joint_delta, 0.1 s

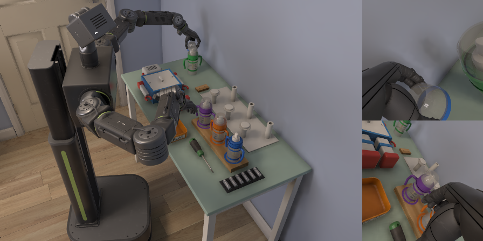R joints 111 53 -107 136 76 -50 40, 400 -76 204, 0 0 -100, 64 77 0, 80, tips 13 -7 104, 18 85 106, 3 86 105, -10 86 102, -23 85 87. L joints 99 76 -116 57 115 -41 -23, 524 632 119, 0 0 -100, -99 -11 0, 47, tips 13 -8 105, 19 -69 105, 5 -68 105, -8 -34 49, -18 -34 44. Torso joints 646. Base. Camera 286 -1137 1147, 7 74 -67, 100 -9 0

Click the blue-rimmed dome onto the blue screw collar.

R499501499500500501499499t500500500i500500500m500501500r500500500l500500500 L600523533556405392548485t500485498i499506499m500507499r500499499l500500500 B500500500
